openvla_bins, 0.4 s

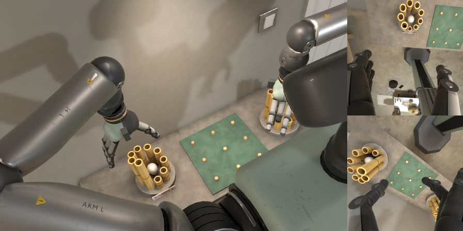R 372 -20 959, 15 61 78, -40 76 -52, 69, tips 0 -45 145, 23 101 130, 0 42 146, -23 98 133. L -119 88 800, 15 61 78, 88 -44 17, 126, tips 0 76 145, 23 -74 147, 0 -74 147, -23 -74 147. Base. Camera 1953, -15 -61 -78

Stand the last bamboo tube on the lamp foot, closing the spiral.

done
